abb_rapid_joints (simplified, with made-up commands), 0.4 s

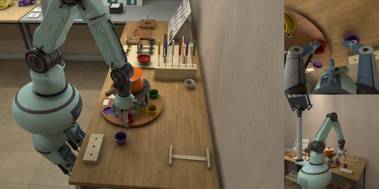R joints 17 24 128 7 23 115, 344 -104 90, -2 2 -100, -75 -66 0, 69, tips 0 -42 147, 37 21 146, -37 21 147. Torso joints 298. Base. Camera 518 -928 882, -9 78 -62, 100 9 -3
MoveAbsJ [16.8,24.4,128.4,7.3,22.7,115.2], v10, fine, tool0;
g_MoveTo 68.9;
Set_thumb [0.0,-42.4,146.9];
Set_index [36.5,21.1,146.2];
Set_middle [-37.0,21.4,146.9];
Set_torso [298.1];
Set_base [0.0,0.0,0.0];

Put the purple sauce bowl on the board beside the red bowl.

MoveAbsJ [21.4,24.1,128.1,-5.2,22.9,108.2], v150, fine, tool0;
g_MoveTo 75.8;
Set_thumb [0.0,-46.4,146.9];
Set_index [39.5,23.1,147.2];
Set_middle [-40.0,23.4,146.9];
